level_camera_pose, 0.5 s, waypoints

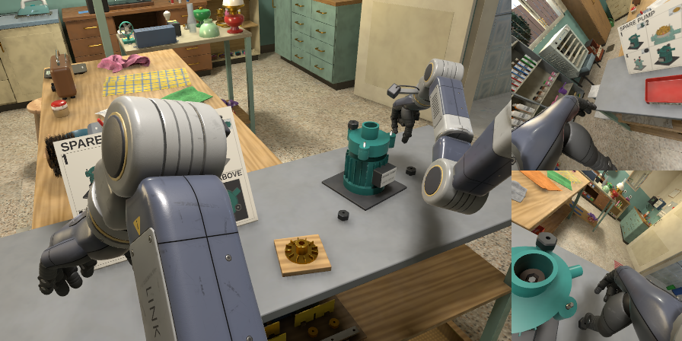R 382 529 1009, 0 100 1, -16 -1 99, 23, tips 15 20 124, 15 73 125, 6 43 74, -10 40 66, -22 40 59. L -163 338 306, 0 100 0, 89 0 -45, 96, tips 15 12 123, 21 -106 124, 4 -106 125, -13 -107 122, -28 -104 102. Base. Camera 667, -2 53 85, 100 4 0
R595632502500600501484499599023t500500500i500500500m500500500r500500500l500500500 L459584327500600500589500455096t500500500i500500500m500500500r500500500l500500500 B500500500

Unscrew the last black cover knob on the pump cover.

R575613502499600501529500596023i500499500l501500501
